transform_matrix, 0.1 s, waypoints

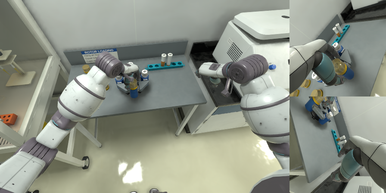R 591 -361 966, 28 -32 -91, 77 64 0, 42, tips 21 16 153, 21 100 155, 8 55 93. L 645 35 908, 0 0 -100, -87 50 0, 65, tips 21 -15 153, 34 -100 155, 10 -101 154. Base. Camera 143 -4 1500, 56 -4 -83, -6 -100 0
right matrix: -0.579 0.767 0.275 0.591 0.696 0.641 -0.324 -0.361 -0.425 0.004 -0.905 0.966; gripper: 0.042; thumb: 0.021 0.016 0.153; index: 0.021 0.100 0.155; middle: 0.008 0.055 0.093
left matrix: -0.502 -0.865 -0.004 0.645 -0.865 0.502 -0.001 0.035 0.003 0.003 -1.000 0.908; gripper: 0.065; thumb: 0.021 -0.015 0.153; index: 0.034 -0.100 0.155; middle: 0.010 -0.101 0.154
base: 0.000 0.000 0.000

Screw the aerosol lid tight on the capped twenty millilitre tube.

right matrix: -0.587 0.760 0.280 0.592 0.690 0.650 -0.319 -0.361 -0.424 0.006 -0.906 0.966; thumb: 0.022 0.015 0.153; index: 0.021 0.101 0.155; middle: 0.008 0.054 0.092
left matrix: -0.226 -0.974 0.013 0.645 -0.974 0.226 0.001 0.034 -0.004 -0.012 -1.000 0.908; gripper: 0.062; thumb: 0.021 -0.019 0.153; index: 0.034 -0.099 0.155; middle: 0.009 -0.100 0.154
base: 0.000 0.000 -0.001
